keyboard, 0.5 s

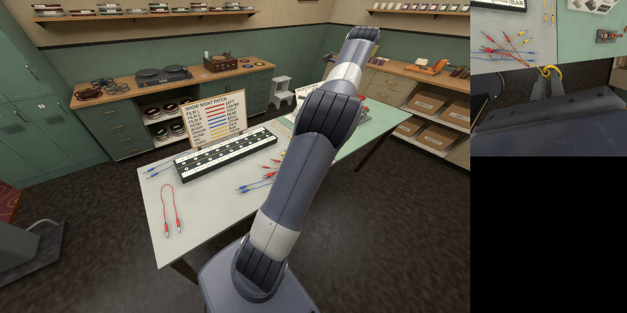R 403 287 622, 24 90 37, 63 -43 65, 13. Base. Head -31 45. Camera 762, 0 71 71, 100 0 0

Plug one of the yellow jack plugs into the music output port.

> a37 f58 s46 x12
